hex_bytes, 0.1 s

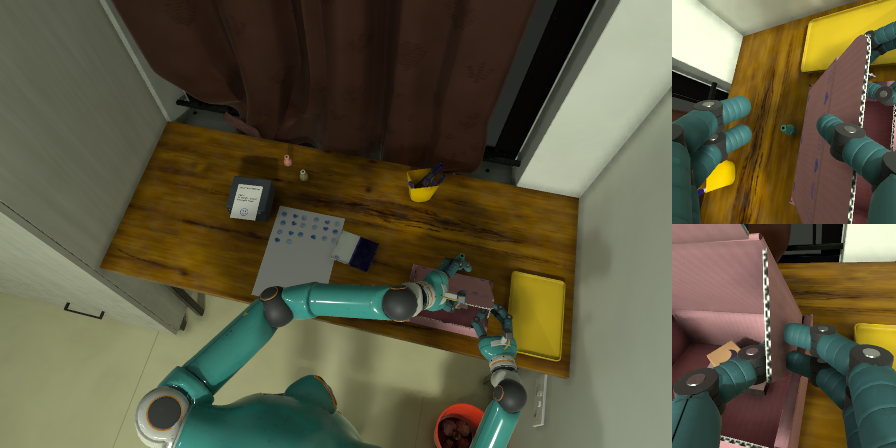R 341 1302 365, -2 30 95, 100 6 0, 0, tips 0 -7 144, 12 7 145, -12 7 145. L 247 1153 390, 68 61 40, -6 59 -80, 48, tips 0 33 146, 12 -32 147, -12 -32 147. Base. Camera 2242, -4 90 43, 100 4 0

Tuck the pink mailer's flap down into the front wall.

800800800800800800FFF8008008008008008008008008007DE85F80A8117F17F09F0800800800800800800800800800800800800
